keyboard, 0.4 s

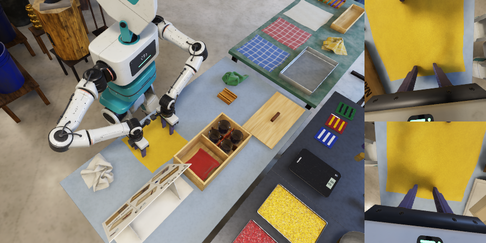R -187 1196 573, 0 100 0, 70 0 -72, 52. L -41 1195 714, 0 100 0, -69 0 72, 52. Base. Camera 1211, 3 84 54, 100 -4 0

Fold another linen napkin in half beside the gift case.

R> f3 L> f3
